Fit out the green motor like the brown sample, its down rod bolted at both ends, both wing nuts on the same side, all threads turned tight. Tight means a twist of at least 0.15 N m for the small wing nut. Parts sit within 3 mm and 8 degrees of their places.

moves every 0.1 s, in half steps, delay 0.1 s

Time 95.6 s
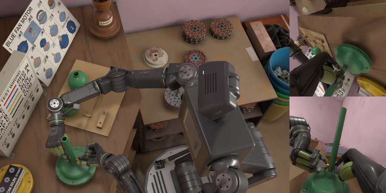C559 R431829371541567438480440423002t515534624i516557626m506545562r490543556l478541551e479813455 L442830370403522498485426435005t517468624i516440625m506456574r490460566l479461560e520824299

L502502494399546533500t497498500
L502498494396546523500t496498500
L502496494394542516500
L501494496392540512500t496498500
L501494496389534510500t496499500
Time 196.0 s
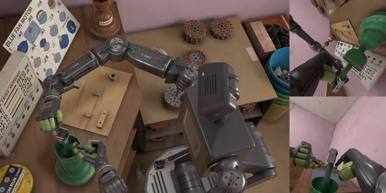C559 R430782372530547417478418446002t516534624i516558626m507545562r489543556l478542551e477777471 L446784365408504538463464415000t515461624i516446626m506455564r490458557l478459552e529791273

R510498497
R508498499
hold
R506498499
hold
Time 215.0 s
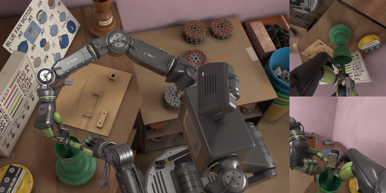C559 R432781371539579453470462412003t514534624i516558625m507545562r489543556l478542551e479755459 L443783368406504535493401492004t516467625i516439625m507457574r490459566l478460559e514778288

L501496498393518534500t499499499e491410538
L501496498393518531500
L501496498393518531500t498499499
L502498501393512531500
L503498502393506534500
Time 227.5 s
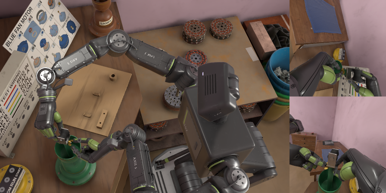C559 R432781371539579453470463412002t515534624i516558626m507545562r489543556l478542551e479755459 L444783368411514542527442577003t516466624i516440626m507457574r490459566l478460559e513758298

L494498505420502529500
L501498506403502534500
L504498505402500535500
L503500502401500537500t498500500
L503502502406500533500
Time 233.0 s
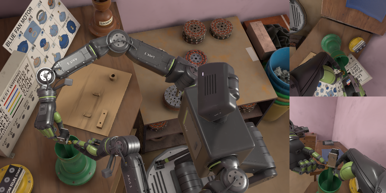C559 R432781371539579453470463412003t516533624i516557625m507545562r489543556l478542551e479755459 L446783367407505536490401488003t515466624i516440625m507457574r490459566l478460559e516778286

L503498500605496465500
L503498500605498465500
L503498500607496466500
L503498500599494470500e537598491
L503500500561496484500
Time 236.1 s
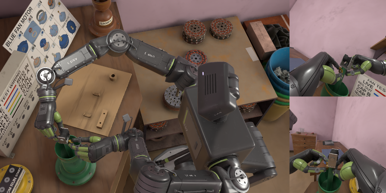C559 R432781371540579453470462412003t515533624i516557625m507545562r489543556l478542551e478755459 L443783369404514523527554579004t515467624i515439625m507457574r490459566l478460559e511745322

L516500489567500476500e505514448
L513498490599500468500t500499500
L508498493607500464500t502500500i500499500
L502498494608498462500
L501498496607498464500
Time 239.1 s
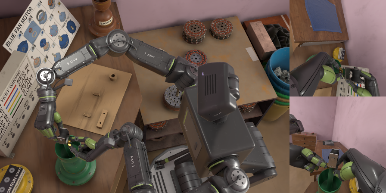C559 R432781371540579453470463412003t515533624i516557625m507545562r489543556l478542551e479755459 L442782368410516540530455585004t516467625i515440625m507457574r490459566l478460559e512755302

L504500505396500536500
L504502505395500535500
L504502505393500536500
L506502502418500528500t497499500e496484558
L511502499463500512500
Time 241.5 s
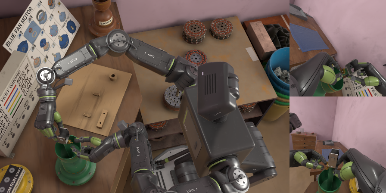C559 R432782371539579453470463412003t515534624i516557625m507545562r489543556l478542551e479755459 L445783367409516537531469590003t515467624i516440625m507457574r490459566l478460559e513755301

L504500498605492465500
L503500500604486470500
L503500502606480468500
L503500502604480467500
L504498501604486464500
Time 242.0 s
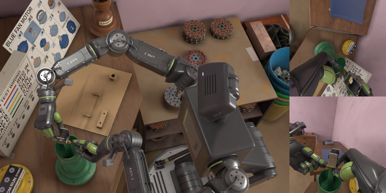C559 R432782371539579453470463412003t515534624i516557625m507545562r489543556l478542551e479755459 L445783367408506537501402518003t515467624i516440625m507457574r490459566l478460559e515773288

L504498498604492464500
L502498497605496465500
L501500498607498466500
L501502498607496466500t502499500
L500502500600494469500
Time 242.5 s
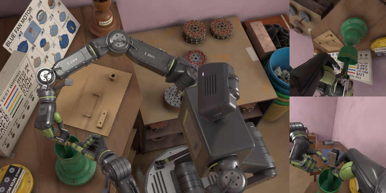C559 R432782371539579453470463412002t518534624i516558625m507545562r489543556l478542551e479755459 L445782367407502536471438428005t512468624i516440625m507457574r490459566l478460559e523798280

L495504504562496482500t505498500
L488504506512500497500
Rt498512497 L488502509459504514500
L491502508418506525500t505498500
L494502505400506531500t505498500
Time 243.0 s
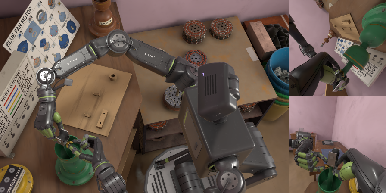C559 R431782371539579453469463412002t517534624i516558625m507545562r489543556l478542551e479755459 L443782367406501535468453418004t514467624i516439625m507457574r490459566l478460559e522798281

L496502502396504533500
L500500500395504535500
L500498500396506536500e475402536
L498498499396510536500t501501501
L498498499396514536500t500502501
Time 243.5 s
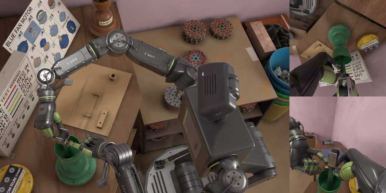C559 R432782371539579453469463412002t515534624i516558625m507545562r489543556l478542551e479755459 L442783368407505536493400494001t518464624i516440625m507457574r490459566l478460559e515773288

L498496499396518533500t499503501
L498494499397520532500
L500494500397516532500t498504500
L500496500399508533500t498504500
L502496501411504530500t497503500
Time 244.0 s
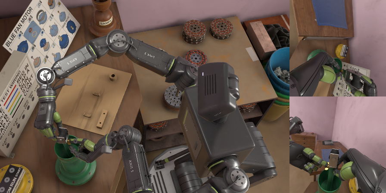C559 R432781371539579453470463412002t513535624i516558625m507545562r489543556l478542551e479755459 L442783368410513542526439575003t517466624i516440625m507457574r490459566l478460559e513757300

L503496502428502525500
L503496502436500521500
L502498501438500521500t497501500
Rt505512496i502489497 L502500501437500522500
L503500500437498522500t496500500
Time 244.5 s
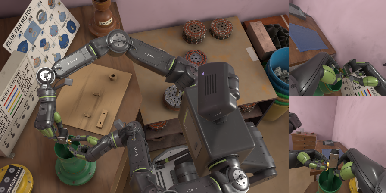C559 R432781371539579453470462412002t513535624i516558625m507545562r489543556l478542551e478755459 L442782368407517533534502594005t517468624i516440625m507457574r490459566l478460559e511748312

L503500500438498521500
L502500501442500519500t495501501
L503500500463500512500t494501501
Lt494502501
hold
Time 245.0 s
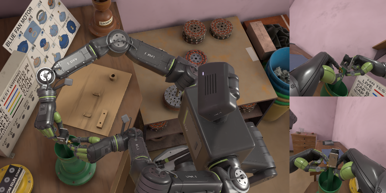C559 R432782371540579453470462412002t515535624i516559626m507545562r489543556l478542551e478755459 L442782368404515525530547583005t515468625i516439625m507457574r490459566l478460559e511744321

Li500501500
L501500498t497500499
Lt497499499
L502498497500500500500
L506498495514500495500i500502500
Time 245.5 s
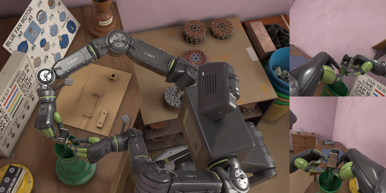C559 R432782371539579453470462412002t516535624i516559626m507545562r489543556l478542551e478755459 L442783368404515525529547583005t514468625i516439625m507457574r490459566l478460559e511744321

L513500493534500489500t498499499
L515500491563500478500
Rt500511497 L515498491586500471500
L510498490596498468500t502500500i500499500
L505498494600498466500i500499500
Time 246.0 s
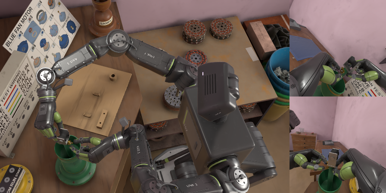C559 R432782371539579453470463412002t516535624i516559626m507545562r489543556l478542551e479755459 L445783367408517534533491594003t512467624i516441625m507457574r490459566l478460559e512751306

L501498496600498466500
L501500498599494468500t501500500
L503500500597488469500
L504500501596484471500
L503500500597482469500
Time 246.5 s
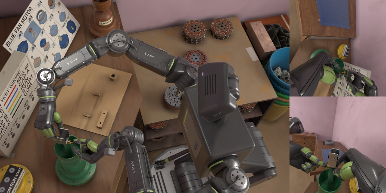C559 R432781371539579453470463412002t516535624i516559626m507545562r489543556l478542551e479755459 L445783367409509541511411545003t515467624i516440625m507457574r490459566l478460559e515767291

L503500500597484469500
L503498500597488466500
L503498500598492465500
L503498500599496468500
L501500498599498470500t502500501
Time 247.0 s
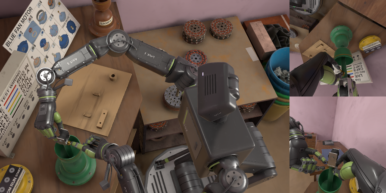C559 R432781371539579453470463412002t517535624i516559626m507545562r489543556l478542551e479755459 L445783367407505535478414455004t513467624i516440625m507457574r490459566l478460559e520788281

L501502498599496470500t503499501
L503502500592496473500
L503502500556498483500t505498500
L502502501519500495500
hold
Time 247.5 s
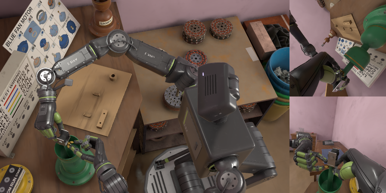C559 R432781371539579453470463412002t517535624i516559626m507545562r489543556l478542551e479755459 L445782367406500535467473410003t514467625i516440625m507457574r490459566l478460559e526806279

hold
Rt498510496 Lt504499499
hold
Rt498508498i501491497 L504500501
Rt500503500i500497499
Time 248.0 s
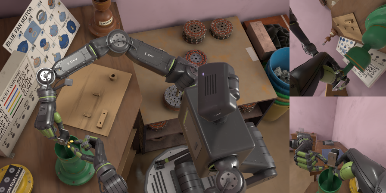C559 R432781371540579453470463412002t517535624i516559626m507545562r489543556l478542551e479755459 L445783367406500535466473410003t515467624i516440625m507457574r490459566l478460559e526806279

Rt501499500i500501500
R502498501t502498500i500504500 L506496499t499500500
R500500500t501496500i500505500 Lt497501500
R498500499t499495500i499505500m500499505r500498503l501498504
R497500500t498498500i499502500m500499504r500499503l500499503
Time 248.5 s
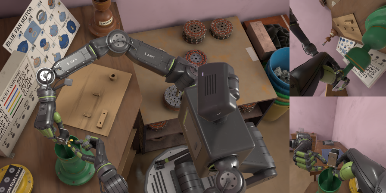C559 R432782371539579453470463412008t517531625i516563626m507545563r489543556l478542551e478755459 L445783367406500535466472410003t516466624i516440625m507457574r490459566l478460559e526806279

R497502500m500499507r500498506l501498506
R497502500r500500504l500500504
Rm500500504r500500504
Rr500500502l500500502
Rm500500502r500500502
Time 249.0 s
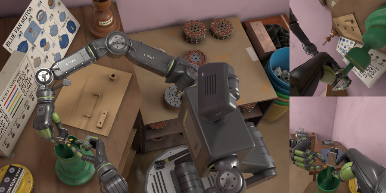C559 R430782371540579453470463412009t515530625i515565626m507544571r490541563l478540557e478756458 L445783367406500535466472410003t515467624i516440625m507457574r490459566l478460559e526806279

Rm499500502
Rm499500502r500500501l501500501
Rm500500502r500499501
hold
Rr500499501
hold
L503498502
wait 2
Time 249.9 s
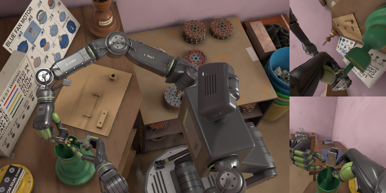C559 R430782371539579453470463412009t515530625i515564626m507543574r490540566l479540559e478756458 L445783367406500535466472410003t515467624i516440625m507457574r490459566l478460559e526806279

hold
Rt500506500i501493500
R503496500
Rt500506500i501493500
R504496498t500502499i500496499
Rt500507498i501493498r500500499
Rt501511496i502489496m500500497r500500497l500500498
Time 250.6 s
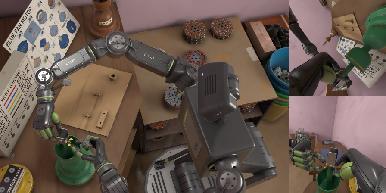C559 R430782371539579453470463412003t515533625i516559626m507544574r490540566l479540559e478756458 L445783367406500535466472410003t515467624i516440625m507457574r490459566l478460559e526806279

Rt501514495i502488495
Rm500500497r500500497l501500497
Rt502513496m500500497r500500497
Rm500500497l501501498
R503496500m500500497r500500497l500500498
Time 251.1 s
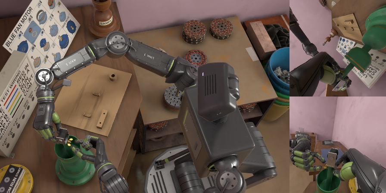C559 R431782371539579453470463412002t515534624i516558625m507544570r490540562l479540556e478756458 L445783367406500535466472410003t515467624i516440625m507457574r490459566l478460559e526806279

hold
Rm500500497r500501497l500500498
hold
Rm500500497r500501498l500501498
hold
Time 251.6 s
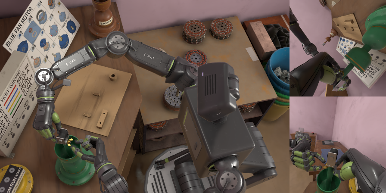C559 R431782371539579453470463412002t515534624i516558625m507544564r490541557l478541552e478756458 L445783367406500535466472410003t515467624i516440625m507457574r490459566l478460559e526806279

Rm500501498r500501498
Rm500501498l500501499
hold
Rr500502499
hold
L503498502475496506500
L502496507430490519500
L502494507400492528500
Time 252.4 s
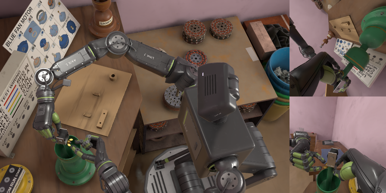C559 R431782371539579453470463412002t515534624i516558625m507545563r490543555l478542551e478756458 L445783368405502531472449419003t515467624i516440625m507457574r490459566l478460559e523799280

L502494501390496528500
L501496498391500527500
L501496498391504527500
L502496497390510528500
L502496497391516527500
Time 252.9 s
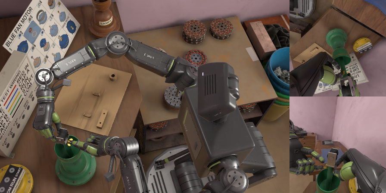C559 R430782371540579453470463412002t515534624i516558625m507545563r490543555l478542551e478756458 L445782368405505530497400507003t515467624i516440625m507457574r490459566l478460559e514771290

L501498496417514519500
L498498499461506508500
L497498500492502501500
L494498501
L494498501
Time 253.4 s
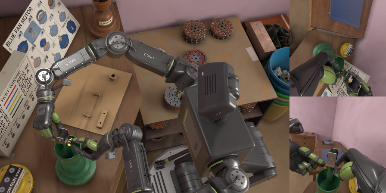C559 R430782371539579453470463412002t515534624i516558625m507545563r490543555l478542551e478756458 L444782368406509533507410544003t515467624i516440625m507457574r490459566l478460559e513763296

L496498502
L496498502478504506500
L494496501433512514500
L497494500402512522500
L502494501394508526500t500500501
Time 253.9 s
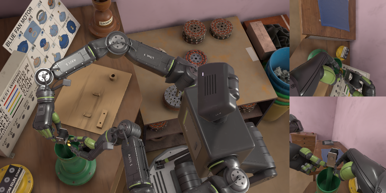C559 R430782371539579453470463412002t514534624i516558625m507545563r490543555l478542551e478756458 L442782368407514534519438576004t515467624i516440625m507457574r490459566l478460559e511756303

L503496502392504528500
Rt504513496i502490497 L502498501392500528500
L502498501394500529500t498499500
L502498501395500528500e489494560
L503498502417498522500e487510536
